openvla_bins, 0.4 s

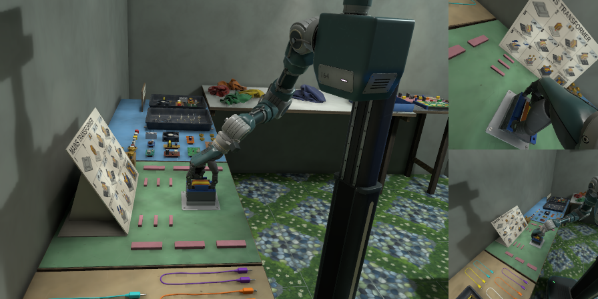R -76 118 1276, -7 93 36, -99 -2 -15, 40, tips 15 9 124, 15 84 126, 6 44 74, -10 41 64, -21 39 58. Base. Camera 644, 7 -93 -35

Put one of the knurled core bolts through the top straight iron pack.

129 123 125 128 128 128 108 128 128 128 128 128 128 128 128 128 128 127 129 128 128 128 128 128 128
